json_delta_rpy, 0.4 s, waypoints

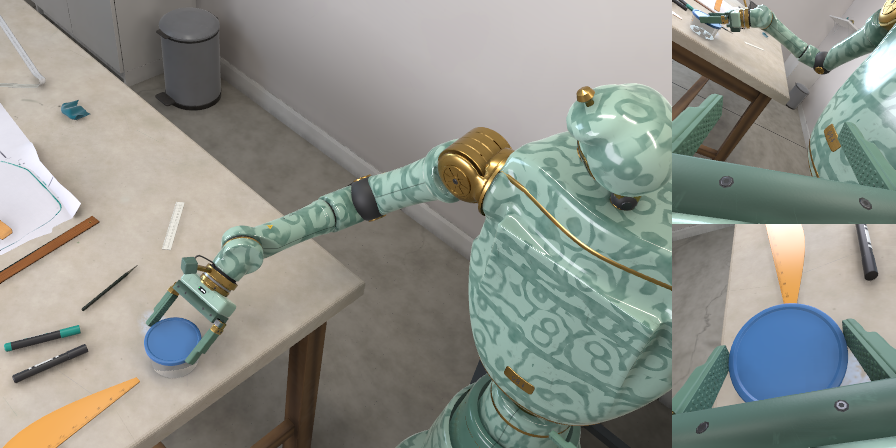R 522 -503 63, 83 4 -56, 5 -100 0, 105. L 299 110 182, -11 -99 -7, -92 8 38, 110. Camera 931 212 1191, -54 -46 -71, -71 69 9

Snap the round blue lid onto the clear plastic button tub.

{"right": {"position": {"x": -0.1, "y": -0.2, "z": 8.1}, "rotation": {"roll": 0.3, "pitch": 0.7, "yaw": -0.1}, "grip": 0.86}, "left": {"position": {"x": -0.2, "y": -0.2, "z": 0.3}}}
